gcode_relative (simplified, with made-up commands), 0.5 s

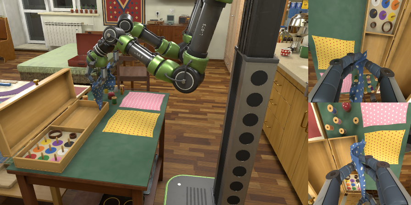R 553 -91 1038, 10 0 -99, -99 4 -10, 0, tips 0 -7 145, 12 3 146, -12 3 147. L 556 92 1007, 11 -1 -99, 99 1 11, 0, tips 0 7 144, 12 -2 146, -12 -4 146. Base. Camera 178 1027 1371, 11 -90 -42, -99 -13 1

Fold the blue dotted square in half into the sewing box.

T1 G91 G1 X1.3 Y2.7 Z-23.3
T2 G91 G1 X2.4 Y-2.0 Z-1.8
